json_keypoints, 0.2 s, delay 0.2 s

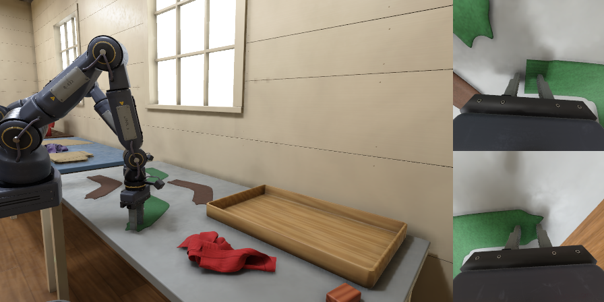R 312 -390 814, 0 0 -100, -83 -55 0, 33. L 465 -81 814, 0 -2 -100, 3 -100 2, 36. Base. Camera -82 -1177 1208, 71 69 -17, 70 -72 3
{"right": {"points": [312.5, -390.0, 934.2, 334.3, -375.1, 814.2, 290.5, -404.2, 814.1]}, "left": {"points": [464.7, -78.1, 933.6, 465.8, -108.6, 814.3, 464.0, -52.8, 813.1]}, "base": [0.0, 0.0, 0.000]}

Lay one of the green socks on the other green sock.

{"right": {"points": [319.1, -386.7, 931.2, 336.8, -374.3, 811.2, 301.2, -398.0, 811.2]}, "left": {"points": [464.8, -88.2, 931.0, 465.0, -105.0, 811.3, 464.0, -75.3, 810.8]}, "base": [-0.1, 0.0, 0.000]}
